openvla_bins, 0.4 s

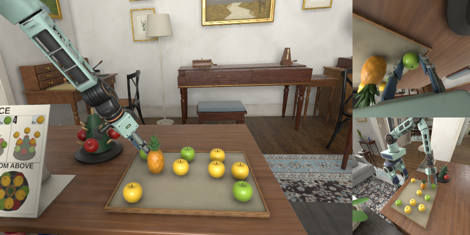R -116 122 809, 43 69 58, -63 -24 74, 49. Base. Camera 417, -5 -94 -33

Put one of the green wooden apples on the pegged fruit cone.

117 100 120 138 132 153 80 128 128 128
